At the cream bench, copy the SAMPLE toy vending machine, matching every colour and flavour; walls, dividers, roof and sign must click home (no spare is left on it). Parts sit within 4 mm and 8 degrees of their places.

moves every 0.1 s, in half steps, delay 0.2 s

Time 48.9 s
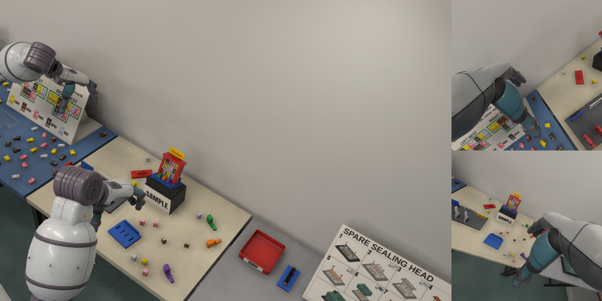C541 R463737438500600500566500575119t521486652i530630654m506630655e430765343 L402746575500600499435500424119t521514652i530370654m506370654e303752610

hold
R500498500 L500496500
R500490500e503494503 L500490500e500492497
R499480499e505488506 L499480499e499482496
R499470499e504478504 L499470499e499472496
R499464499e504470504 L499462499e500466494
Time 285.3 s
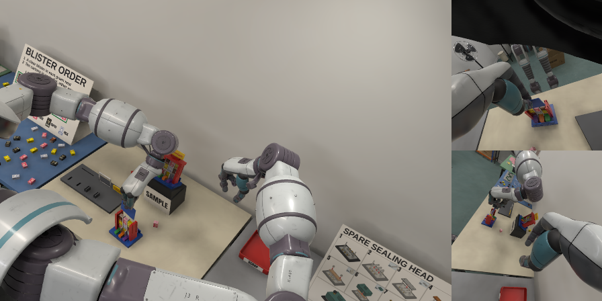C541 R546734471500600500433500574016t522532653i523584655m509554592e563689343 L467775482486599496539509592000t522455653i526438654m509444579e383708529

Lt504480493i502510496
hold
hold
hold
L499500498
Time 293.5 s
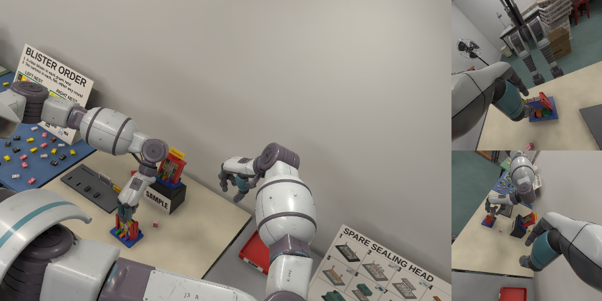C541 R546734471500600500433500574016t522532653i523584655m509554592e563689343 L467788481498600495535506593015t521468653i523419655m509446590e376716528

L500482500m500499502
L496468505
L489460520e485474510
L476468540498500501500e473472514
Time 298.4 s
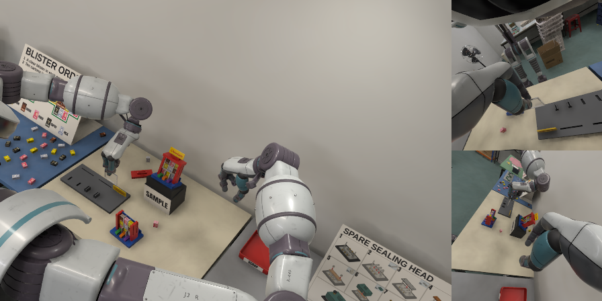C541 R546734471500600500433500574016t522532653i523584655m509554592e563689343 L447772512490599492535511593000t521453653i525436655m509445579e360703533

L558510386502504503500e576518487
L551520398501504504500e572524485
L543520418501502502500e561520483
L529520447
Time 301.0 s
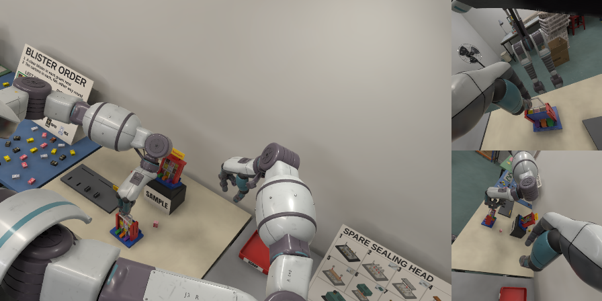C541 R546734471500600500433500574016t522532653i523584655m509554592e563689343 L465779478493599491538511592000t521452653i526435655m509444579e377713528

L498512501
L500510500
L500510500
L500512500
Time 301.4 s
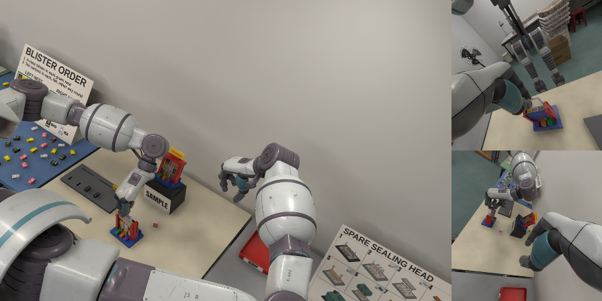C541 R546734471500600500433500574016t522532653i523584655m509554592e563689343 L464781478495599490538511592000t522452653i526435655m509444578e376715528

L500512500e503500501
L500512500e503500501
L500510500e502502499
L500510500
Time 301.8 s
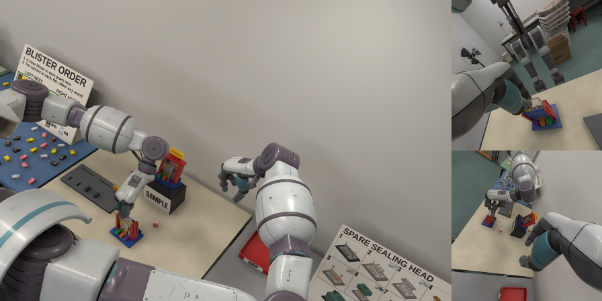C541 R546734471500600500433500574016t522532653i523584655m509554592e563689343 L464784478495599490538511592000t522452653i526435655m509444578e376715528

L500510500
L500512500
L500510500
L500508500
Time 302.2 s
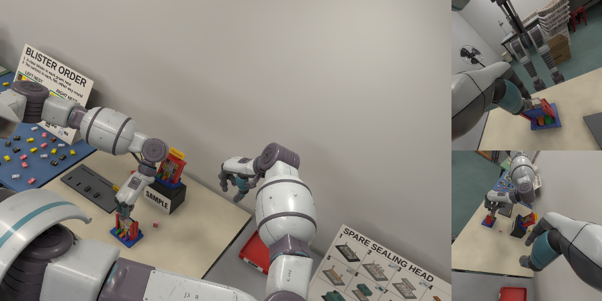C541 R546734471500600500433500574016t522532653i523584655m509554592e563689343 L464786478495599490538511592000t522452653i526435655m509444578e376716528

L500506500
hold
hold
hold
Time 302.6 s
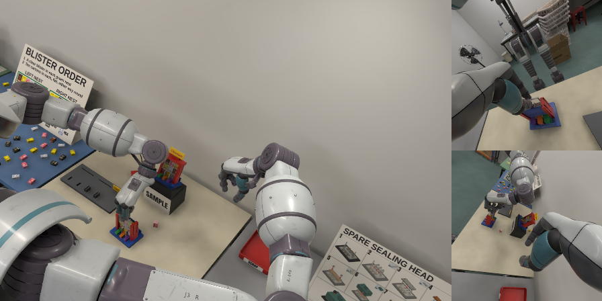C541 R546734471500600500433500574016t522532653i523584655m509554592e563689343 L464787478495599490538511592000t522452653i526435655m509444578e376717527

Rt500499501i500502501
Rt499489502i499513502
Rt499474502i498529501
Rt500463500i499534499
Rt501466497i500531496
Rt501478496
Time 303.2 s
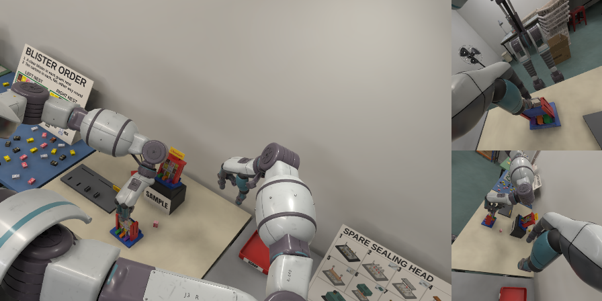C541 R546734471500600500433500574054t521508656i521611656m509554592e563689343 L464787478495599490538511592000t522452653i526435655m509444578e376717527

hold
Ri500503499 Lt504483494
hold
hold
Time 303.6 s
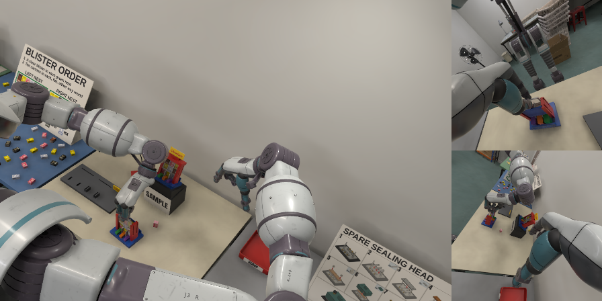C541 R546734471500600500433500574085t522486652i521629653m509554592e563689343 L464787478495599490538511592000t522453653i526435655m509444578e376717527

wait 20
Rt500507501i500490502 Lt502490497i501510497
Rt500511501i500487502 Lt500498500i500502500
Rt500513501i500486501 Lt500501500i500499500
Rt500512500i500489500
Rt500511500i500490500 Lt501500499i500497500
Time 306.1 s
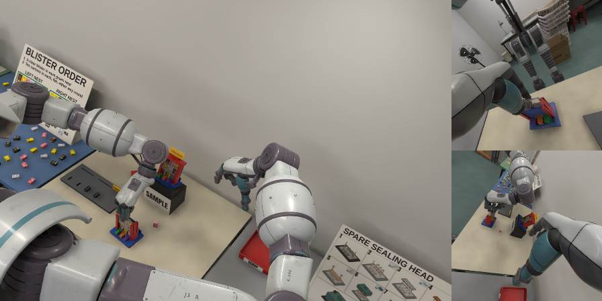C541 R546734471500600500433500574071t522495653i521619655m509554592e563689343 L464787478495599490538511592000t522454653i526435655m509444578e376717527

Rt500511500i500490498 Lt501500499i500497500
Rt500509498i501489492 Lt500502500i499493500
Rt500510492i500494495 Lt500507499i498483499m500501506
Rt499505495i500497493 Lt500511500i497481498m500501507
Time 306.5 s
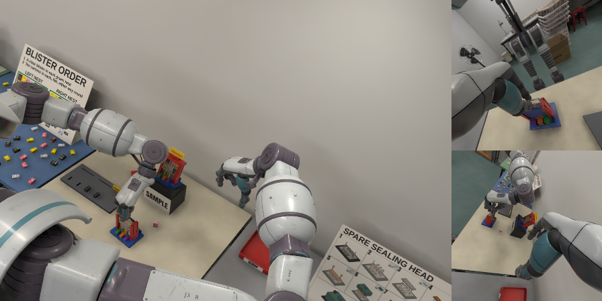C541 R546734471500600500433500574050t522509653i522604653m509554592e563689343 L464787478495599490538511592000t522457653i526436655m509444578e376717527

Rt500503494 Lt500512500i498485499m500500507
Rt500501496 Lt500511501i499494501m500499505
Rt501501497 Lt499509501i499499501m500499504
Rt500501498 Lt500507501
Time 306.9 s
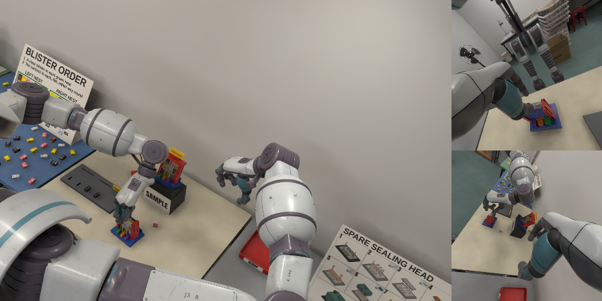C541 R546734471500600500433500574039t522517646i522599645m509554592e563689343 L464787478495599490538511592015t522466653i523416654m509445586e376717527

Lm500500503
R495502503 Lt500504500
R484506508502502499500 Lt500503500
R467514520502504499500 Lt500502500m500501502
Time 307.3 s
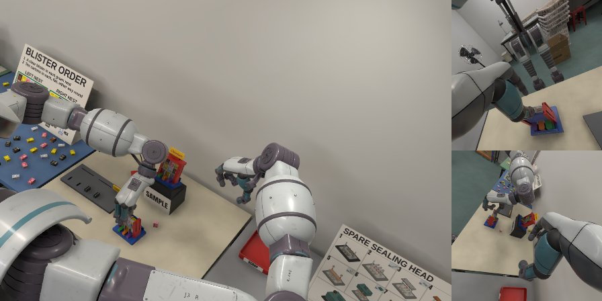C541 R546734471500600500433500574038t522518643i522599645m509554592e563689343 L464787478495599490538511592021t521472653i523416655m509444590e376717527

R443522534503508498500 Lt500501500
R422530546505510497500 L498496501t500500501
R404536555505512494500 L498486504t500499500m500500501
R398540560505514494500e502518552 L492472510500494500500t500497500
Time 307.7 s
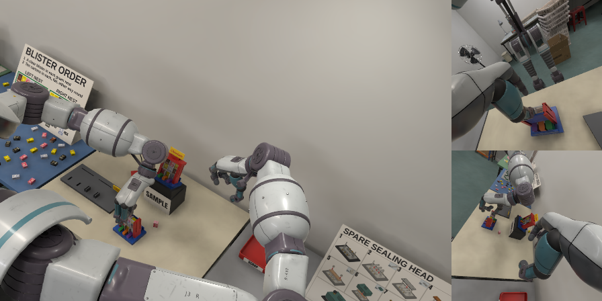C541 R537738476501600502436499577038t522518643i522599645m509554592e563692347 L464787478495599490538511592022t521473653i523416655m509445592e376717527

R395542562508514494500e500518560 L482458524500486500500t500496500
R393540563508514494500e498524569 L469448543500476500500t500496500
R393540563505514494500e495532578 L453444566502462499500t500497500
R399540568505514494500e490538589 L441442584502454499500
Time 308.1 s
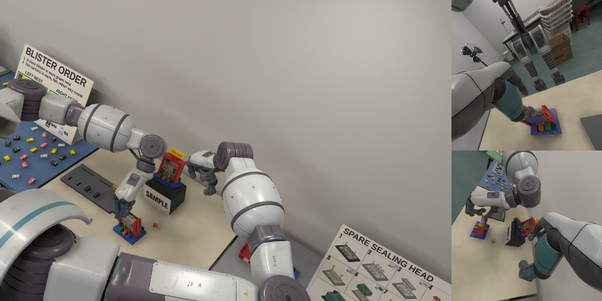C541 R517746488505600505444499583038t522518643i522599645m509554592e563696360 L462780482495599490532511594019t521470653i523416655m509445593e368712530

R409538579507512493500e484540598 L433442594502448499500
R417540588507512493500e476544608 L430448593502446499500t500499500
R430538596505512494500e470542612 L431446595503446501500
R438536605506512494500e462540615 L431444595503446501500
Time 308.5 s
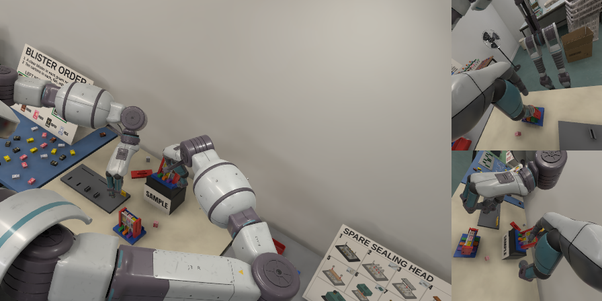C541 R497755504510599507452499588038t522518643i522599645m509554592e559705381 L449768499499600491498509600017t522468653i523416655m509445593e341704532

R443538609505512494500e454540614 L431448595503446501500
R443538609507514493500e445538612 L433448597503446501500
R442536610507514493500e442534610 L434446595504446502500
R442538607506512491500 L433446594504446502500
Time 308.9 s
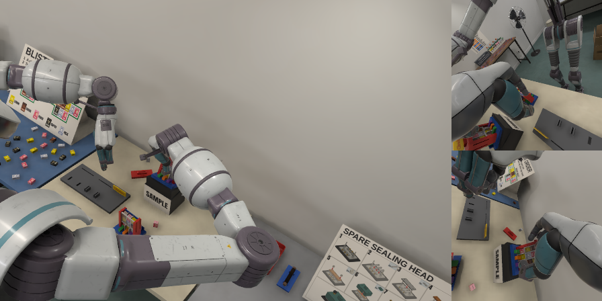C541 R484763525514599509461498592038t522518643i522599645m509554592e550712405 L435757519502600494459506591017t522468653i523416655m509445593e316696528

R445540605504512492500 L433448594504446502500e413462467
R451540596505510494500 L433446596504446502500e420460465
R461546577505508494500 L434444595504446502500e430466465
R473556552504506495500 L435448590504448502500e440472468
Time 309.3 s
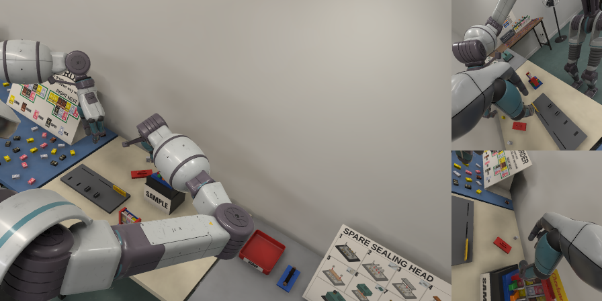C541 R472770547519598509469497595038t522518643i522599645m509554592e535718426 L420745540502600497427503568017t522468653i523416655m509445593e298688521

R485566527 L443458580504454502500e452478472
R496570512503502498500 L454470567504462502500e463484477
R503568505 L469482547501474502500
R502578499 L484502526501484502500
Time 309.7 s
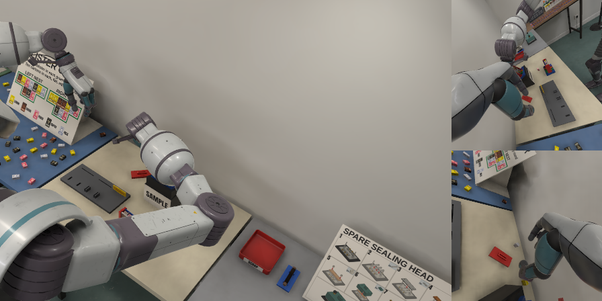C541 R467782557522597510472497596038t522518643i522599645m509554592e527724432 L407735558501600499407501538017t522468653i523416655m509445593e288683515

R503574501 L493506512
R501564502
R499558498e488522496
R499544498
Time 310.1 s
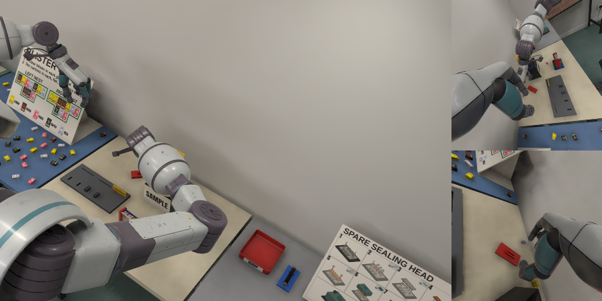C541 R467797558523597510473496596038t522518643i522599645m509554592e524732431 L403734563500600500404500528017t522468653i523416655m509445593e286683514

R500528500
R500516500
R501506502
R500502500
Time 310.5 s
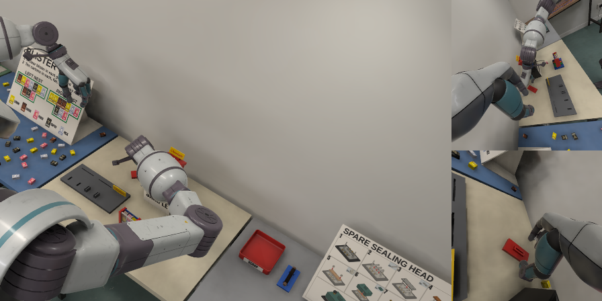C541 R467806557523597510473496596038t522518643i522599645m509554592e522735430 L403734563500600500404500529017t522468653i523416655m509445593e286683514

hold
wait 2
R500508500t501502495i501497495
R501516502t502505492i502495492
R501524502i501496494
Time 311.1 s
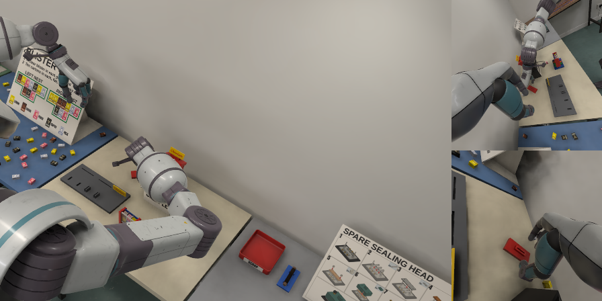C541 R467806557523597511473496596038t522518643i522599645m509554592e522735430 L403734563500600500404500529017t522468653i523416655m509445593e286683514

R500528500t500503500i500497500m500500499
R500532500t500500499i500499498m500500501
R500532500t500500501i500499499
R500522500t500502499i500497498m500500498
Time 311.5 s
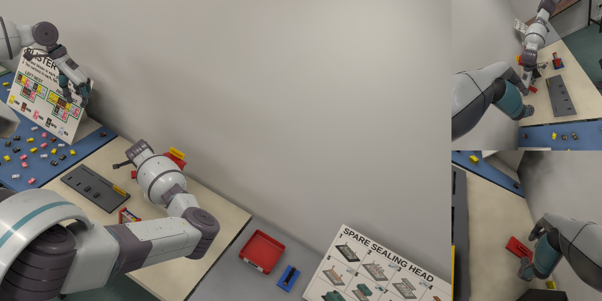C541 R467812558523597511473496596030t523523637i524593639m509554592e520738430 L403734563500600500404500529017t522468653i523416655m509445593e286683514

R500512500t500500498i500500499m500501500
R502506499t501500499i500501499
Rt501499498
hold
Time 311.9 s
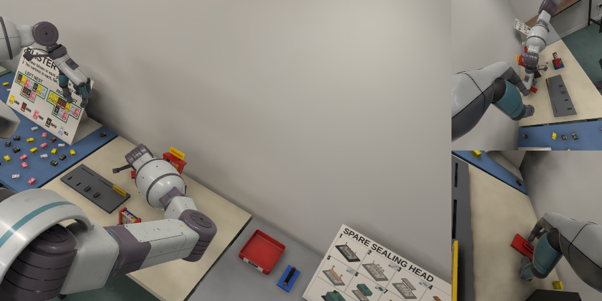C541 R467815558523597511473496596029t523524635i524592636m509554592e519740430 L403734563500600500404500529017t522468653i523416655m509445593e286683514

hold
hold
Rt500501499i500498499
Rt500505499i501495499
hold
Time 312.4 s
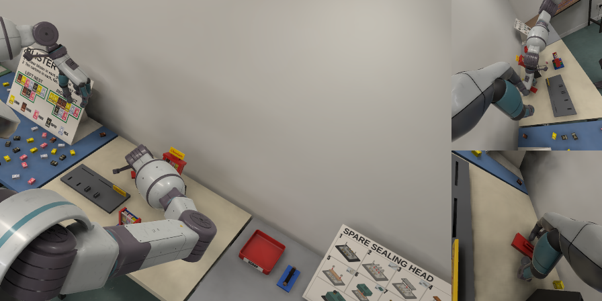C541 R467816558523597511473496596030t524523634i524593636m509555593e519740430 L403734563500600500404500529017t522468653i523416655m509445593e286683514

Ri501495500
Rt500503500i500495500
Rt500503500i500495500
Rt500503500i500495500
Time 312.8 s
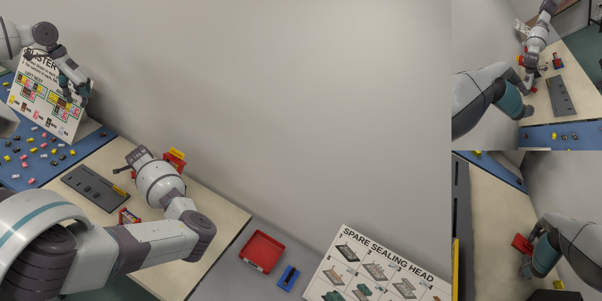C541 R467816558523597511473496596022t524528633i525586635m509555593e519740430 L403734563500600500404500529017t522468653i523416655m509445593e286683514

Rt500501500i500499500
Ri500498499m500500499
Rt501504499i501495498m500499496
Rt501507498i501492497
Rm500500496
Rt500508497i501491497m500500496
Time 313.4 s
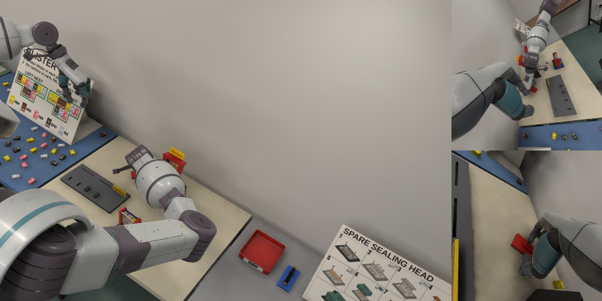C541 R467816558523597511473496596018t524531633i526583635m509554590e519740430 L403734563500600500404500529017t522468653i523416655m509445593e286683514

Rm500500496
Rm500500496
Rm500500496
hold
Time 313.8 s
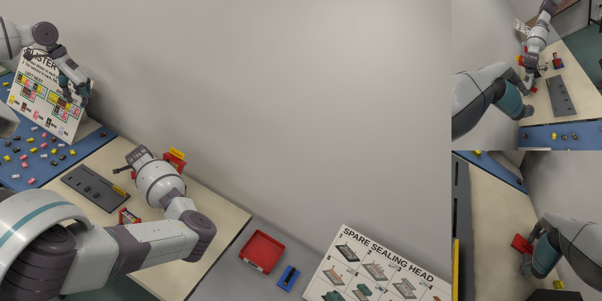C541 R467816558523597511473496596017t524531633i526583635m509554585e519740430 L403734563500600500404500529017t522468653i523416655m509445593e286683514

R500500500m500500496
R500494500
R500486500
R501466502t501507497m500501498e512478504
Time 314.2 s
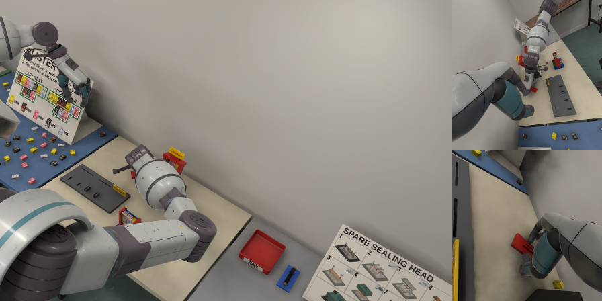C541 R467816557522597511473496596017t524532633i526583635m509554581e519740430 L403735563500600500404500529017t522468653i523416655m509445593e286683514

R500444500 L500500500
R501420497500496500500
R498414487500490500500
R497408471500476500500e552444484
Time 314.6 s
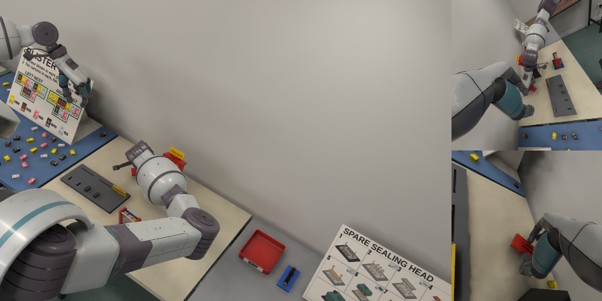C541 R467807558523597511473495596017t525532633i526583635m509555578e523734430 L403734563500600500404500529017t522468653i523416655m509445593e286683514

R498412451500460500500e567432467
R498418426501442502500e581422448
R499424409502428503500
R500430408502426503500
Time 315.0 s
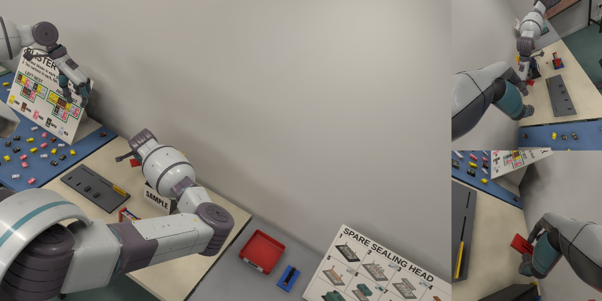C541 R467788550521596517452495588017t525532633i526583635m509555578e536721423 L403735563500600500404500529017t522468653i523416655m509445593e286683514

R500434415501430504500
R499444421501434504500
R498456422499434506500
R498466422499432506500
